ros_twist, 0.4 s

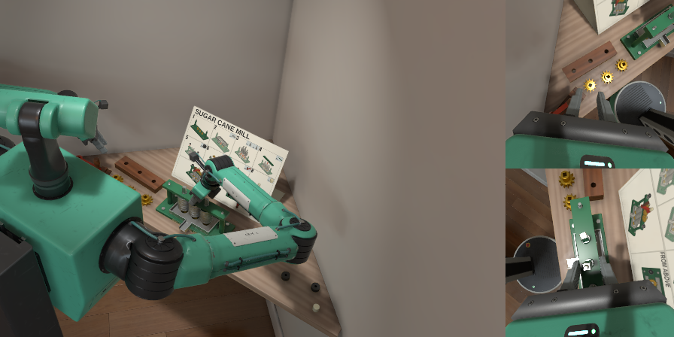R 556 -2 115, -1 40 -92, 100 1 0, 37. L 515 368 171, 29 -30 -91, -71 -71 0, 29. Base. Camera -395 -699 1443, 63 33 -71, 54 -84 8

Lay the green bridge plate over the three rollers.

right_twist: {linear: {x: -0.002, y: 0.000, z: -0.003}, angular: {x: 0.00, y: 0.00, z: 0.00}}
right_gripper: {position: 0.051}
left_twist: {linear: {x: 0.000, y: 0.000, z: 0.000}, angular: {x: 0.00, y: 0.00, z: 0.00}}
left_gripper: {position: 0.029}
cmd_vel: {linear: {x: 0.000, y: 0.000}, angular: {z: 0.000}}
